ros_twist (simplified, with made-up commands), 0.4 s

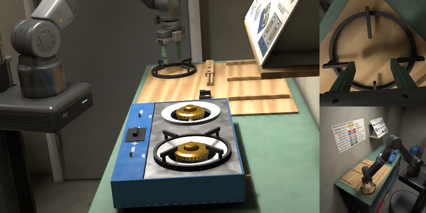R 333 492 880, 0 0 -100, 50 87 0, 61. Base. Camera 1037 -1394 1416, -36 87 -34, 93 35 -8

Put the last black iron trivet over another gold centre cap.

twist: {linear: {x: 0.001, y: 0.001, z: -0.043}, angular: {x: 0.00, y: 0.02, z: 0.00}}
gripper: {position: 0.101}
cmd_vel: {linear: {x: 0.000, y: 0.000}, angular: {z: 0.000}}
